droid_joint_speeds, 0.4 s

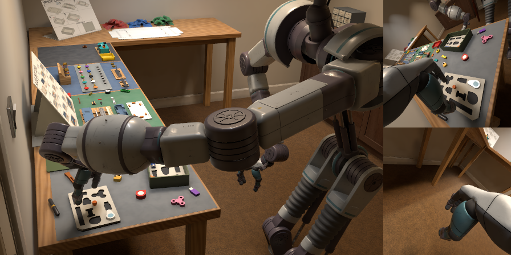R joints 11 63 -86 110 -23 -82 160, 74 -415 515, 0 -1 -100, 50 -86 1, 60, tips 21 18 153, 30 98 155, 6 98 154. L joints 101 24 -93 57 124 -76 -102, 826 61 933, 14 -7 -99, 56 83 2, 44, tips 21 -14 153, 21 -103 155, 8 -55 93. Torso joints 502. Base. Camera 806 1131 1676, -24 -86 -45, -97 26 2

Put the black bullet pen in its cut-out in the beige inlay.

[0.00, 0.00, 0.00, 0.00, 0.00, 0.00, 0.00, 0.50, 0.000, 0.000, 0.000, 0.000, 0.000, 0.000, 0.000, 0.000, 0.000, 0.06, 0.09, -0.14, 0.28, -0.31, 0.99, 1.11, 0.43, 0.000, 0.031, 0.000, 0.000, -0.029, 0.000, 0.000, 0.000, 0.000, 0.001, 0.000, 0.000, 0.000]
